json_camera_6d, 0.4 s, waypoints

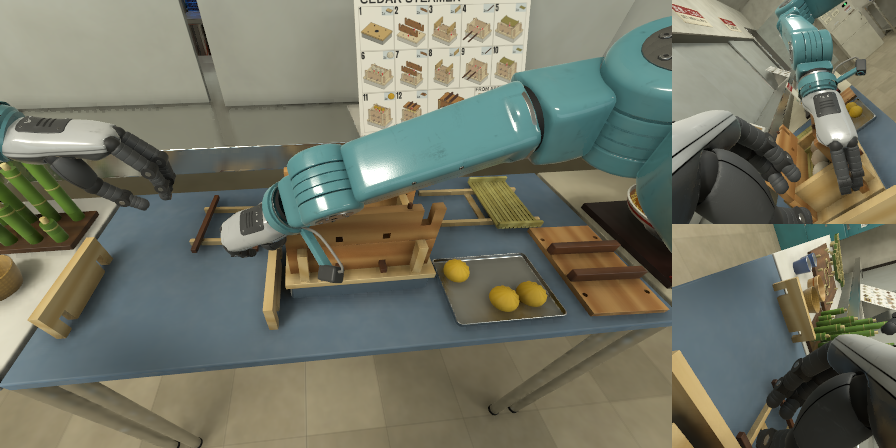R -122 37 469, -4 27 96, -100 7 -7, 19, tips 15 30 124, 24 64 126, 6 64 125. L -250 -39 385, 39 57 72, -87 47 10, 23, tips 15 -28 124, 24 -66 125, 7 -66 125. Base. Head -5 45. Camera 498, 0 -71 -70
{"right": {"position": [-0.122, 0.037, 0.469], "rotation": [0.084, 0.960, -0.268, -0.995, 0.068, -0.066], "gripper": 0.019, "thumb": [0.015, 0.030, 0.124], "index": [0.024, 0.064, 0.126], "middle": [0.006, 0.064, 0.125]}, "left": {"position": [-0.250, -0.039, 0.385], "rotation": [0.283, 0.673, -0.683, -0.874, 0.474, 0.104], "gripper": 0.023, "thumb": [0.015, -0.028, 0.124], "index": [0.024, -0.066, 0.125], "middle": [0.007, -0.066, 0.125]}, "base": [0.000, 0.000, 0.000], "head": [-0.095, 0.778]}

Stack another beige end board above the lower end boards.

{"right": {"position": [-0.123, 0.092, 0.523], "rotation": [0.083, 0.960, -0.266, -0.996, 0.068, -0.065], "gripper": 0.020, "thumb": [0.015, 0.029, 0.125], "index": [0.024, 0.064, 0.126], "middle": [0.006, 0.064, 0.125]}, "left": {"position": [-0.250, -0.039, 0.386], "rotation": [0.284, 0.673, -0.683, -0.874, 0.474, 0.104], "gripper": 0.023, "thumb": [0.015, -0.028, 0.124], "index": [0.024, -0.066, 0.125], "middle": [0.007, -0.066, 0.125]}, "base": [0.000, 0.000, 0.000], "head": [-0.096, 0.779]}
